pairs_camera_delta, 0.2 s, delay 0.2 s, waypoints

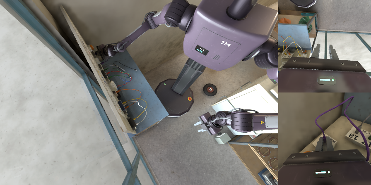R -348 -327 1089, -71 -12 69, 32 82 47, 11. L 362 212 801, -22 43 87, 46 84 -30, 30. Base. Camera 1125, -4 -32 -95

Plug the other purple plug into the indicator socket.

R: position x=-7 y=+4 z=-4 rotation rx=+1.2 ry=+2.3 rz=-0.4 grip=-11 | L: position x=-1 y=+1 z=+0 rotation rx=-0.2 ry=+0.1 rz=-0.4 | base forward=+0 left=+0 turn_left=-0.1
